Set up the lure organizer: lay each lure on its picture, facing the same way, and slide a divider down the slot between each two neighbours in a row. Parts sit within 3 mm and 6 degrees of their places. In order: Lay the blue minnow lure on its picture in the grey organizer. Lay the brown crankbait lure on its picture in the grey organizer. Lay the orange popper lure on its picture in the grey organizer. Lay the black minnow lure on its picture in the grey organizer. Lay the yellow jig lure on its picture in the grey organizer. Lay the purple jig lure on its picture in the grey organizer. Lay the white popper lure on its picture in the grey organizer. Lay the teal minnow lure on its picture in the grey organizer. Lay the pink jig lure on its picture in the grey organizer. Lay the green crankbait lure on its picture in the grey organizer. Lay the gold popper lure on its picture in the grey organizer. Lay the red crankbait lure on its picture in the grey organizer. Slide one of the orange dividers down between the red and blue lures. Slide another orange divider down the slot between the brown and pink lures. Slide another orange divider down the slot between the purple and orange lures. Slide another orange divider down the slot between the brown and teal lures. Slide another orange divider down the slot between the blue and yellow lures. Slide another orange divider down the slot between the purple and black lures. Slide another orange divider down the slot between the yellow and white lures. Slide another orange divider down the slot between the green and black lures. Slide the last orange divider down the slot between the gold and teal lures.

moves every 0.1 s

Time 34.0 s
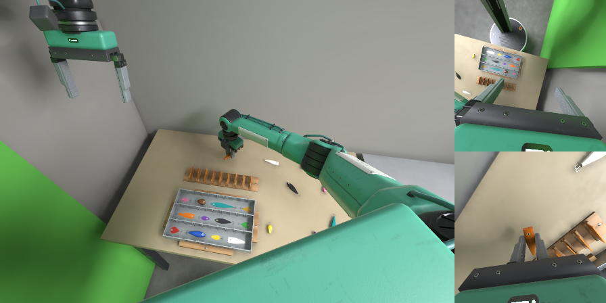C551 R504693398500600500568500427020e567617334 L430572345495596473400498510110e394496277 E481550

R472493454500518500500
R468498448500520500500
R467499447500520500500
R466499446499521500500
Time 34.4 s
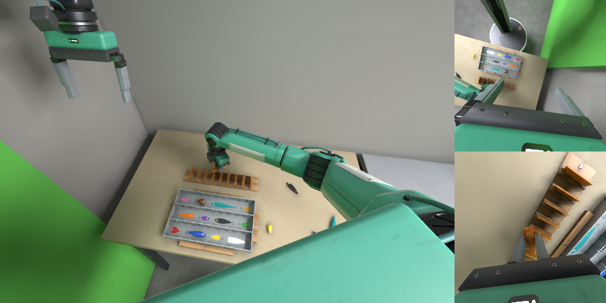C551 R490692377500600501544500410020e569623329 L430572345495596473400498510110e394496277 E481550

R466499446499521500500
R468499447500521500500
R467500445500521500500
R467499446500521500500
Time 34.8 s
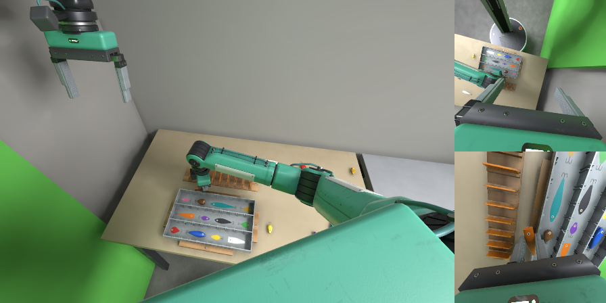C551 R476693354500600500514500401020e563632321 L430572345495596473400498510110e394496277 E481550

R467499447500521500500
R470499451500520500500
R474501457499517500500
R481506469499512500500
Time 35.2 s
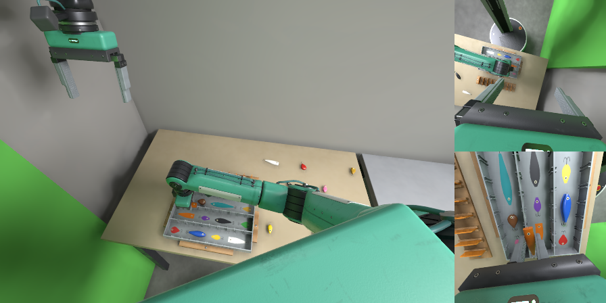C551 R463693335500600500487500401020e554640312 L430572345495596473400498510110e394496278 E481550

R488511479500508500500
R495514489500504500500
R498517495
R500514499
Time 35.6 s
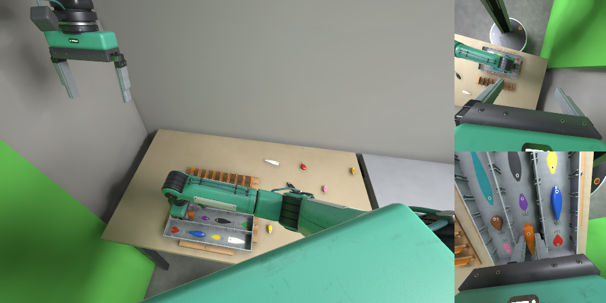C551 R460700331501600500482500402020e550642308 L430572345495596473400498510110e394496277 E481550

R501511499
R501507499
hold
hold
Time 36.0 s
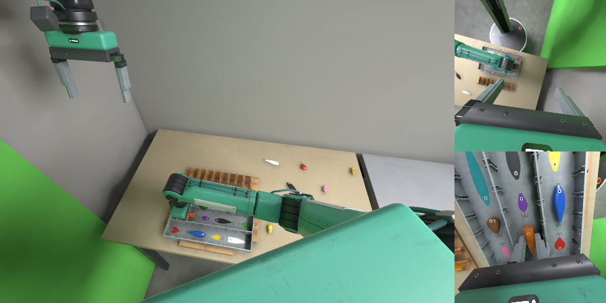C551 R461702331501600500482500402020e550643307 L430572345495596473400498510110e394496277 E481550

R501500500
hold
hold
hold
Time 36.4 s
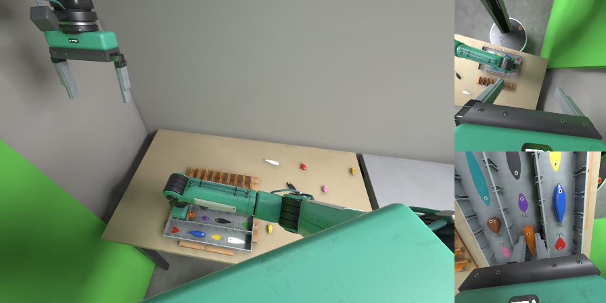C551 R461703331501600500482500402020e550643307 L430572345495596473400498510110e394496277 E481550

hold
hold
hold
hold
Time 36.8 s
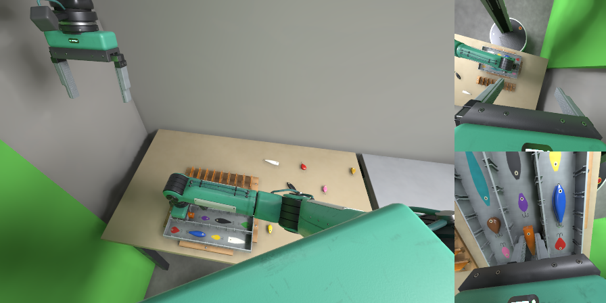C551 R461703331501600500482500402020e550643307 L430572345495596473400498510110e394496277 E481550

hold
hold
hold
R501501500
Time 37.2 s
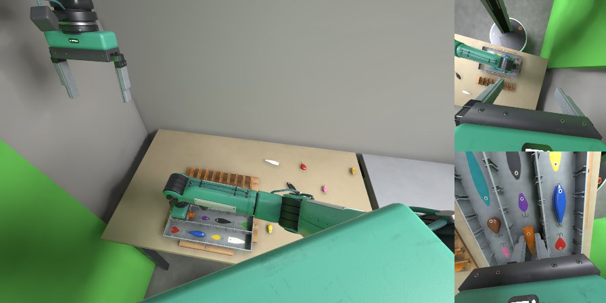C551 R461703331501600500482500402020e550643307 L430572345495596473400498510110e394496277 E481550

R501503500
R501502499501501500500
R500501499501501500506
R500500499500500500500
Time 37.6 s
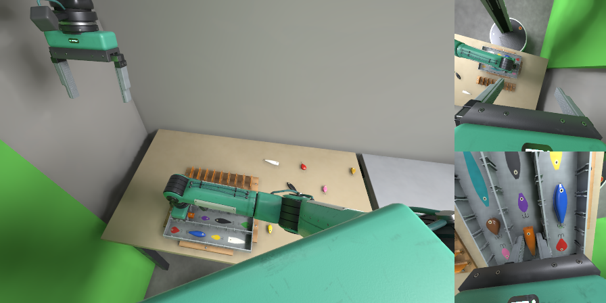C551 R461704331501600500481501402026e550643306 L430572345495596473400498510110e394496277 E481550

hold
hold
R501498499
R501493499
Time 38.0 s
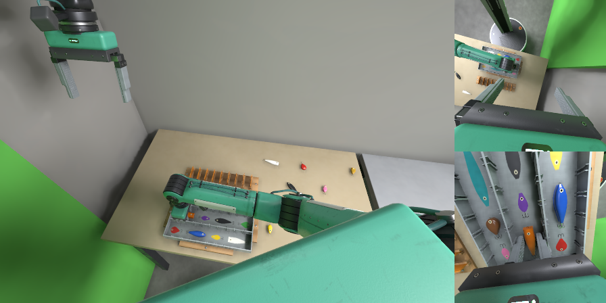C551 R461703331501600500482500402026e550643307 L430572345495596473400498510110e394496277 E481550

R501486499
R502480499
R505477500500501500500
R512481503500503500500
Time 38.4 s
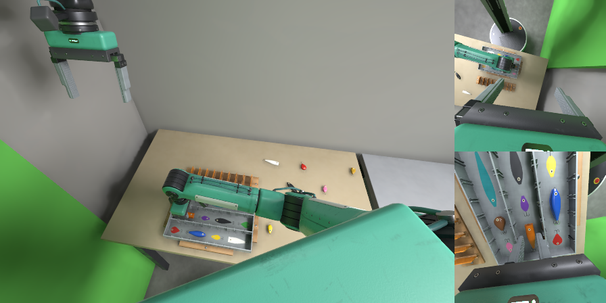C551 R462695331501600500480500402026e551642308 L430572345495596473400498510110e394496277 E481550

R522488506500505500500
R537495510500507500500e531499504
R548498513500510500512e542498502
R557499515500512500500
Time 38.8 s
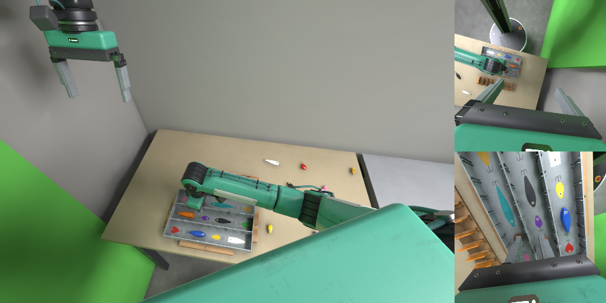C551 R479693336501600500469500405038e565642309 L430572345495596473400498510110e394496277 E481550

R561499516500513500500
R563500517500513500500
R562500517500513500500
R562500517500513499500
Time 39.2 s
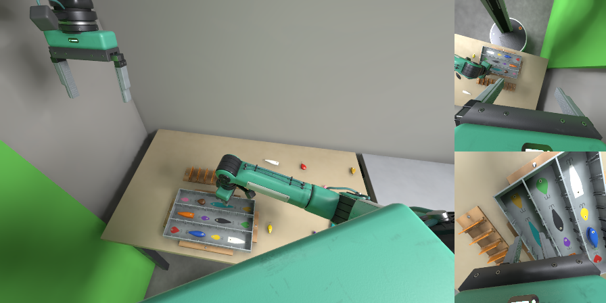C551 R505693344500600500451500413038e587639305 L430572345495596473400498510110e394496277 E481550

R562500517500513499500
R562500517500513500500
R563499517500514500500
R563499516500514500500
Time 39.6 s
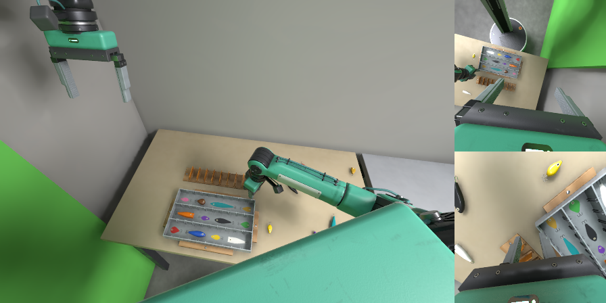C551 R532693351500600500434500425038e606633300 L430572345495596473400498510110e394496277 E481550

R563499517500513500500
R560501517500513500500
R559502516500513499500
R554506514500511499500
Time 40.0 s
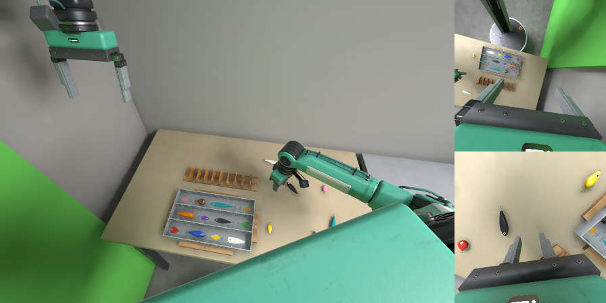C551 R558694358501600499421500439038e621623294 L430572345495596473400498510110e394496277 E481550

R546509512501510500500
R533510509501507500500
R521508505500504499500
R509505502500502499500
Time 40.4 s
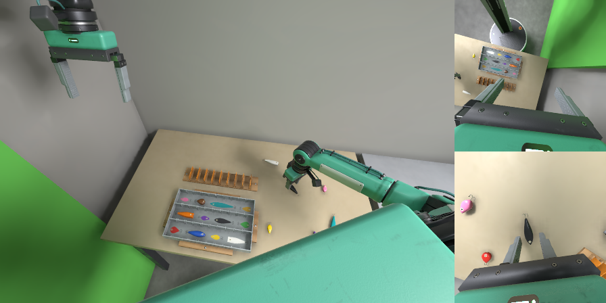C551 R571698362501600500416500446038e626620291 L430572345495596473401498510110e393496278 E481550

R502502500
R500500498
R500500498
hold
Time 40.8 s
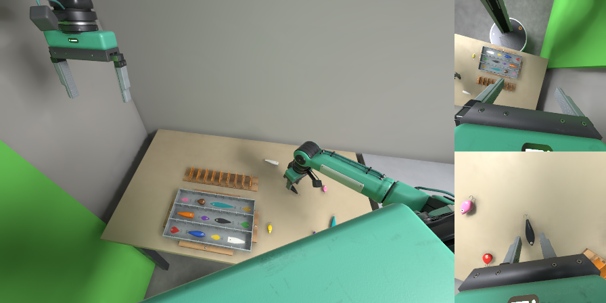C551 R571699362501600500416501446038e627620291 L430572345495596473400498510110e394496277 E481550

hold
hold
hold
R499498499
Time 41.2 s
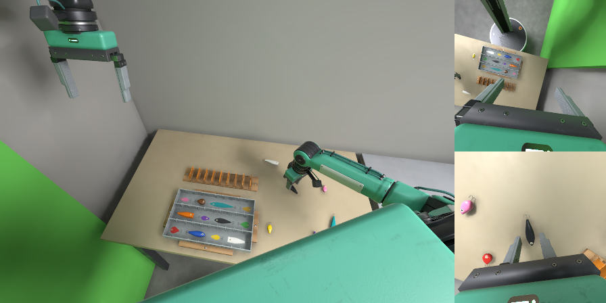C551 R571699362501600500416501446038e626620291 L430572345495596473400498510110e393496277 E481550

R498498498
hold
hold
hold
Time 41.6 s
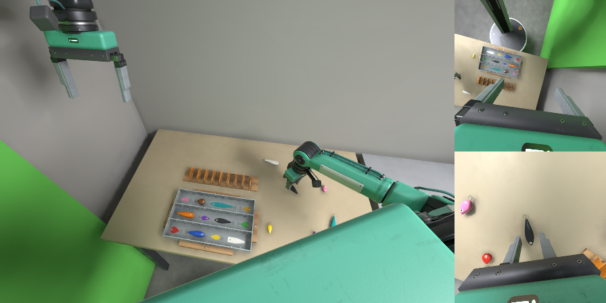C551 R571699362501600500416501446038e626620291 L430572345495596473400498510110e394496277 E481550

hold
hold
hold
R500502499500501500500
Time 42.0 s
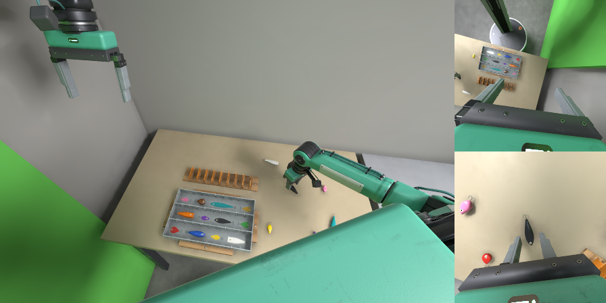C551 R571699362501600500416501446038e626620291 L430572345495596473400498510110e394496277 E481550

R500506500
R500509500500501501500
R500510499
R500507498
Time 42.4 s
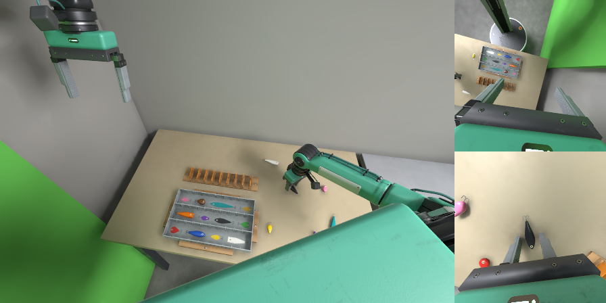C551 R571704362500600500415500448038e625622291 L430572345495596473400498510110e393496277 E481550

R499504499
hold
hold
R500498499500500500480
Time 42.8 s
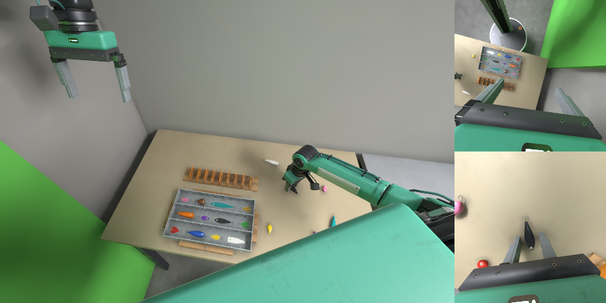C551 R571704362500600500415500447038e625622291 L430572345495596473400498510110e394496277 E481550

hold
hold
hold
hold
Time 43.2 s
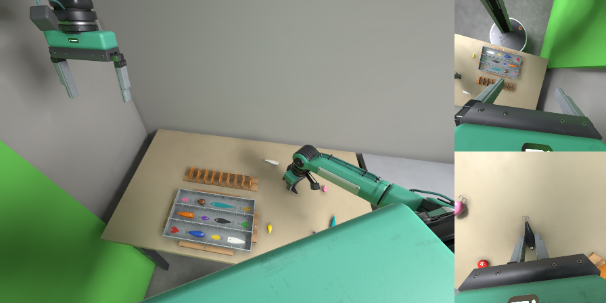C551 R571704362500600500415500447020e625622291 L430572345495596473400498510110e393496277 E481550

R500495499
R500491499
R499489499
R499490498
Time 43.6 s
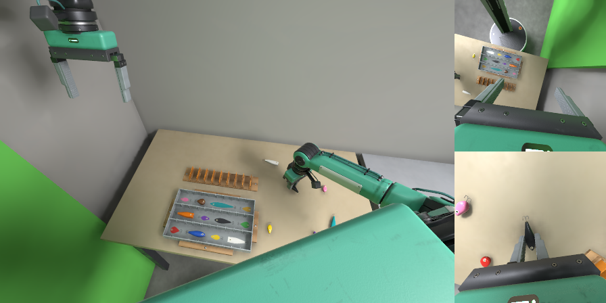C551 R571701362500600500415500447020e626621291 L430572345495596473400498510110e393496277 E481550

R499493498
hold
R500498499
hold
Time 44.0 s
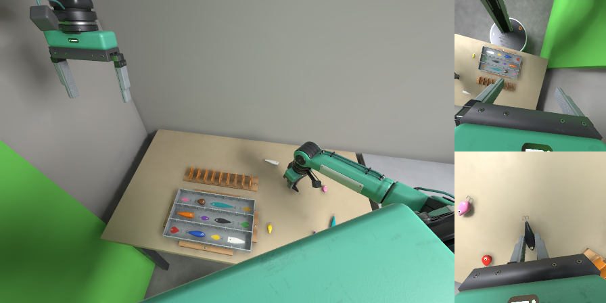C551 R571700362500600500415500448020e626620291 L430572345495596473400498510110e394496277 E481550

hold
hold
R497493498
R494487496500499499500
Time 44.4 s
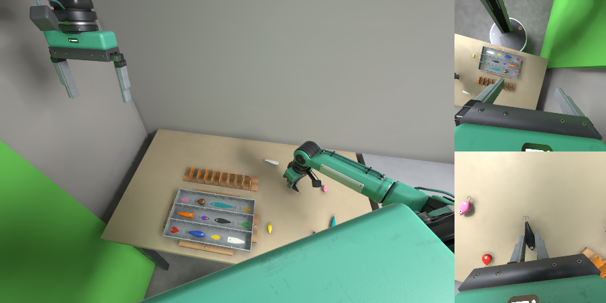C551 R570697362500600499415500447020e626619291 L430572345495596473400498510110e393496277 E481550

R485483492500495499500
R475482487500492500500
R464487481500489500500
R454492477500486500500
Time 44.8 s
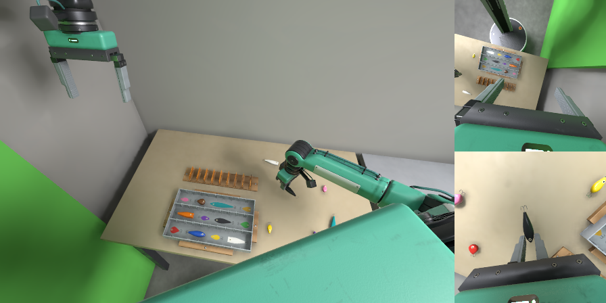C551 R559692356501600500423500437018e625620292 L430572345495596473401498510110e393496278 E481550

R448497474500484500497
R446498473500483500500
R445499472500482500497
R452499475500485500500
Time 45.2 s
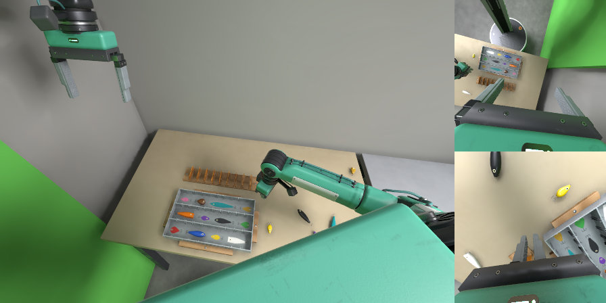C551 R536692345501600500441500419013e615628296 L430572345495596473400498510110e394496277 E481550

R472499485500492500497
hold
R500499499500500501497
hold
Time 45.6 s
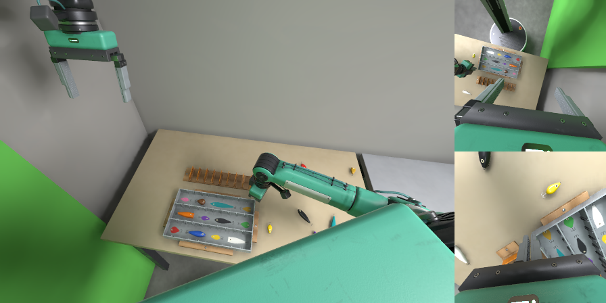C551 R532692343501600500444500417004e611631297 L430572345495596473400498510110e394496278 E481550

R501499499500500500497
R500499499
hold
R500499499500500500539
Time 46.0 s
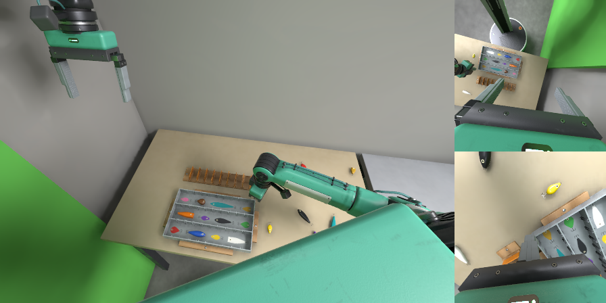C551 R532692343501600500444500417000e612630297 L430572345495596473400498510110e394496278 E481550

R502499498500501500500
R506499497500502500500
R516499494500504500500
R527500491500507500500
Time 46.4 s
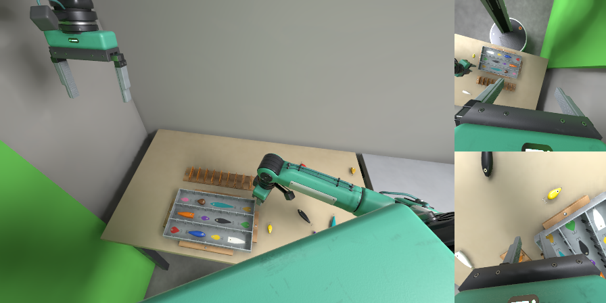C551 R537692342501600499441500419039e615629295 L430572345495596473400498510110e394496277 E481550

R541500488500511500500
R551500485501515500500
R556502483501516500500
R557504483500516500500
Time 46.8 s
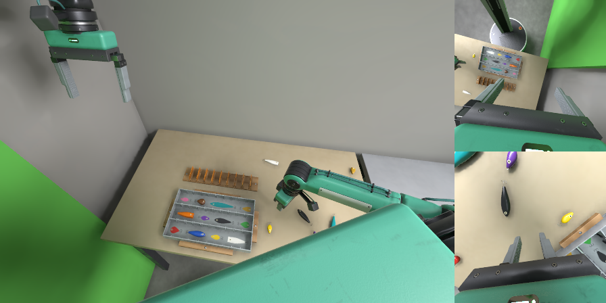C551 R558693336500600500425500434039e630618285 L430572345495596473400498510110e393496278 E481550

R551507485500515500500
R543510487500513499500
R530511490500509499500
R518509494500505500500
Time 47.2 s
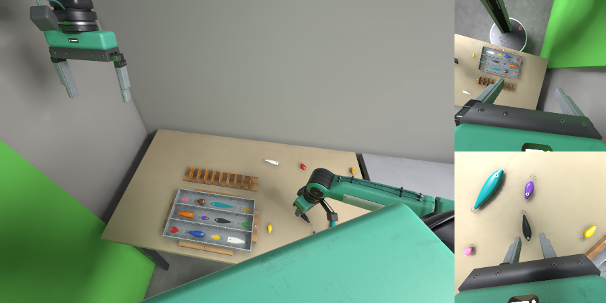C551 R575697331501600500415501447039e641606278 L430572345495596473400498510110e393496278 E481550

R508506497
R503503498
hold
hold
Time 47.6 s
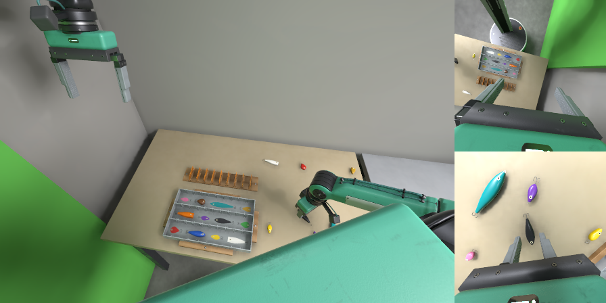C551 R576699331501600500415501448039e642605277 L430572345495596473400498510110e393496278 E481550

hold
hold
hold
hold
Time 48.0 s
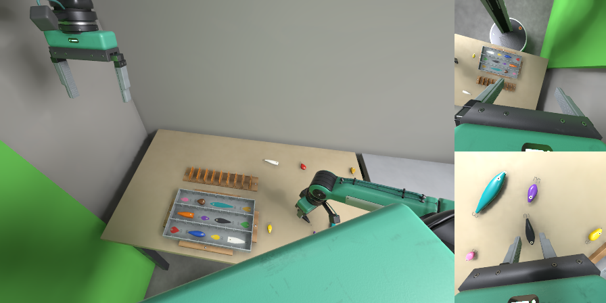C551 R576699331501600500415501448039e642605278 L430572345495596473400498510110e393496278 E481550

R499503499
R500507498
R500509498
R499509499
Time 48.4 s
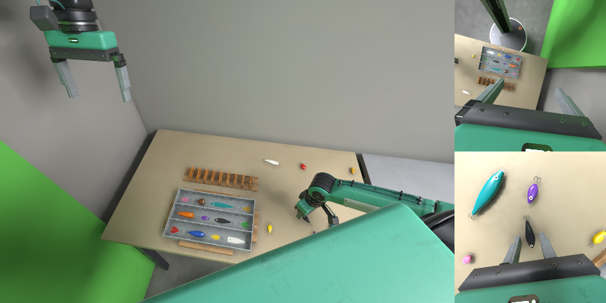C551 R576702330501600500415500448039e641607277 L430572345495596473400498510110e393496278 E481550

R499507499
R500504499500500500500
hold
hold
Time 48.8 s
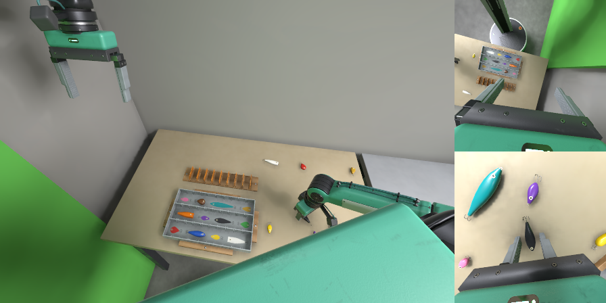C551 R576704330501600500415500448039e640609277 L430572345495596473400498510110e393496278 E481550

R499499499500500500479
hold
hold
hold
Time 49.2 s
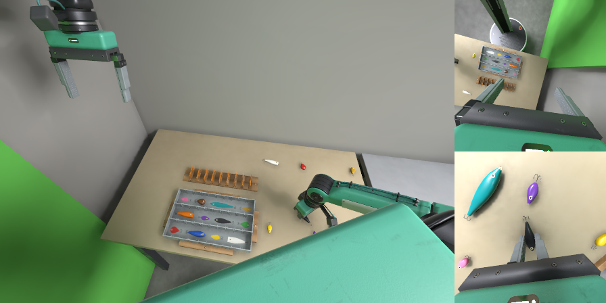C551 R576704331501600499415500448020e640609277 L430572345495596473400498510110e393496278 E481550

R500498499
R500495499
R499491499
R499489499
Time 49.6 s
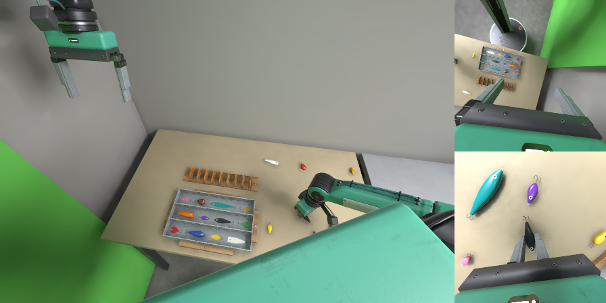C551 R576702331500600500415500448020e641608277 L430572345495596473400498510110e393496278 E481550

R500490499
R500494499
R499496498
hold
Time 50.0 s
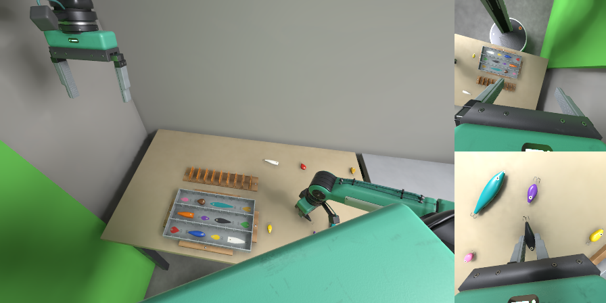C551 R576700331501600500415500448020e641606277 L430572345495596473400498510110e393496278 E481550

R500499499
hold
hold
R497493498500499500496
